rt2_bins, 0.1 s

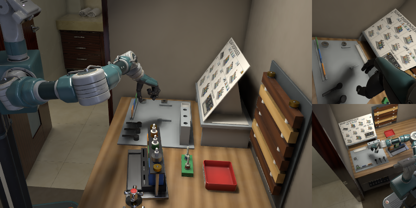R 563 -8 168, -1 0 -100, 93 36 -1, 46, tips 15 16 124, 23 78 125, 6 77 125, -9 40 66, -21 39 59. Base. Camera 375 -1135 750, 18 86 -47, 98 -19 2

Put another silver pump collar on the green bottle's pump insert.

0 129 149 120 128 128 141 132 128 128 128 128 128 128 128 128 128 128 128 128 128 128 128 128 128 128
